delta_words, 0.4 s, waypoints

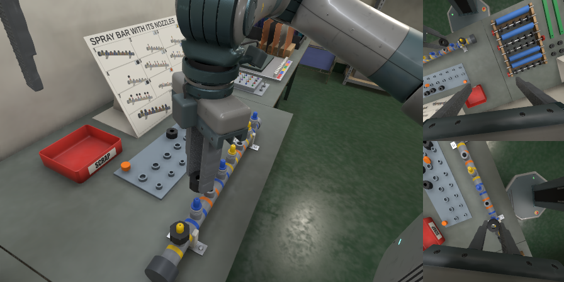R 11 305 289, 0 100 0, 53 0 -85, 33. L -258 151 237, 0 100 0, -63 0 -78, 128. Base. Camera 470, 6 61 79, 99 -10 0

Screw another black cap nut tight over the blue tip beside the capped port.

R down 36 tipaway 0 close 33 L right 0 tipaway 0 B500500500
